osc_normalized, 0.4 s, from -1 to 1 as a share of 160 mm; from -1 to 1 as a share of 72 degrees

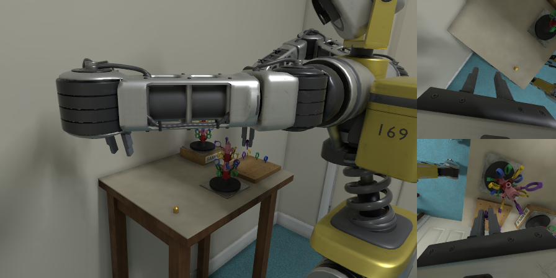R 355 -72 153, 8 -12 -99, 85 53 1, 9. L 485 297 173, 16 -30 -94, -88 -47 0, 36. Base. Camera -187 648 454, 67 -67 -31, -70 -72 5

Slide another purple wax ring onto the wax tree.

[-0.054, 0.504, 0.129, -0.159, -0.126, 0.198, 0.85, 0.000, 0.000, 0.000, 0.000, 0.000, 0.000, 0.34, 0.000, 0.000, 0.000]
